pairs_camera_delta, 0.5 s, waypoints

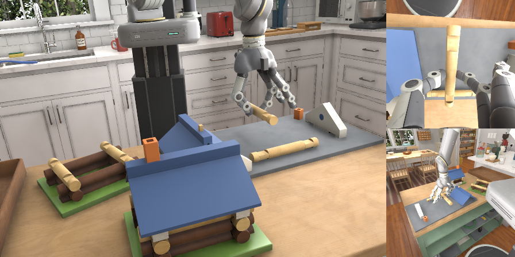R 181 -61 955, 10 92 37, 95 -20 26, 18, tips 0 -22 175, 30 107 171, 0 20 177, -30 105 172. Base. Camera 410, -7 -93 -36

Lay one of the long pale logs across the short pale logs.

position x=-113 y=-19 z=-45 rotation rx=+1.6 ry=+15.1 rz=+6.3 grip=-15 thumb thumb_x=+0 thumb_y=+25 thumb_z=-11 index index_x=+0 index_y=+2 index_z=-1 middle middle_x=+0 middle_y=-39 middle_z=-21 ring ring_x=+0 ring_y=-10 ring_z=+5 | base forward=+0 left=+0 turn_left=+0.0
